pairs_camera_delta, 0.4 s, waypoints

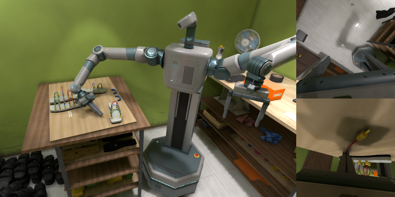R -336 111 1365, 70 71 -3, 47 -43 77, 2. L 427 95 891, -4 86 51, -91 -25 34, 128. Base. Camera 833, 4 -86 -51

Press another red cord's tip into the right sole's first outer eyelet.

R: position x=+1 y=-29 z=-16 rotation rx=+1.7 ry=-1.6 rz=+2.8 grip=-2 | L: position x=+0 y=+0 z=+0 | base forward=+0 left=+0 turn_left=+0.0
